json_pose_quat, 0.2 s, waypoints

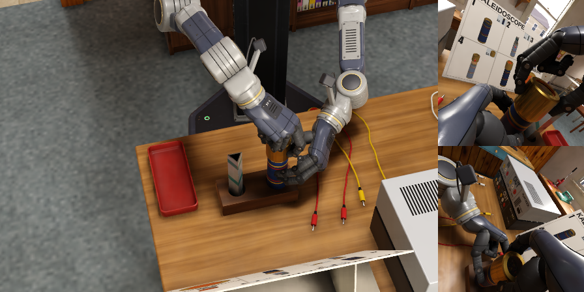R 579 -16 169, 1 -1 -100, 49 87 0, 43, tips 16 17 124, 23 75 125, 6 75 125, -10 41 57, -22 41 52. L 580 -14 97, 17 -91 -37, -98 -18 0, 36, tips 15 -21 124, 23 -71 125, 6 -72 125, -10 -43 56, -22 -42 51. Base. Camera 1470 -126 1311, -62 -1 -79, 4 100 -4
{"right": {"position": [0.579, -0.016, 0.169], "rotation": [0.004, 0.251, 0.968, -0.003], "gripper": 0.043, "thumb": [0.016, 0.017, 0.124], "index": [0.023, 0.075, 0.125], "middle": [0.006, 0.075, 0.125], "ring": [-0.010, 0.041, 0.057], "little": [-0.022, 0.041, 0.052]}, "left": {"position": [0.580, -0.014, 0.097], "rotation": [0.358, 0.638, -0.529, 0.430], "gripper": 0.036, "thumb": [0.015, -0.021, 0.124], "index": [0.023, -0.071, 0.125], "middle": [0.006, -0.072, 0.125], "ring": [-0.010, -0.043, 0.056], "little": [-0.022, -0.042, 0.051]}, "base": [0.000, 0.000, 0.000]}

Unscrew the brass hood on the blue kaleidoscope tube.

{"right": {"position": [0.580, -0.016, 0.169], "rotation": [-0.001, 0.027, 1.000, 0.000], "gripper": 0.028, "thumb": [0.017, 0.053, 0.113], "index": [0.022, 0.057, 0.121], "middle": [0.006, 0.057, 0.119], "ring": [-0.010, 0.041, 0.058], "little": [-0.021, 0.040, 0.053]}, "left": {"position": [0.580, -0.013, 0.097], "rotation": [0.359, 0.637, -0.529, 0.430], "gripper": 0.022, "thumb": [0.017, -0.056, 0.112], "index": [0.022, -0.052, 0.120], "middle": [0.005, -0.054, 0.118]}}
